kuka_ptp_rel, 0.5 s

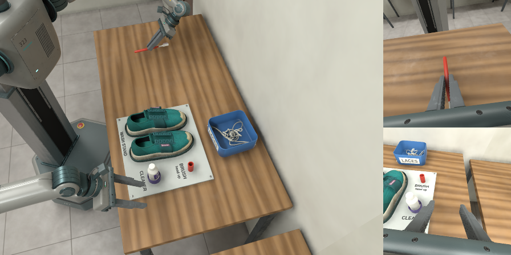R joints 77 76 -83 110 -105 42 13, 668 -406 159, 64 30 -71, 43 -90 0, 66. L joints 89 67 -112 95 -56 91 -128, 408 410 56, -58 -36 -73, -52 85 -1, 10. Torso joints 701. Base. Camera 919 -734 1114, -13 55 -83, 97 25 1

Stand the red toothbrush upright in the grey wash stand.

R: PTP_REL {A1 -0.40, A2 -0.08, A3 -0.20, A4 -0.08, A5 -0.45, A6 -0.50, A7 0.18}
L: PTP_REL {A1 7.33, A2 -5.71, A3 5.30, A4 8.59, A5 -2.59, A6 -4.08, A7 10.57}
L: GRIP(7.0)
SET_torso({t1 4.5})
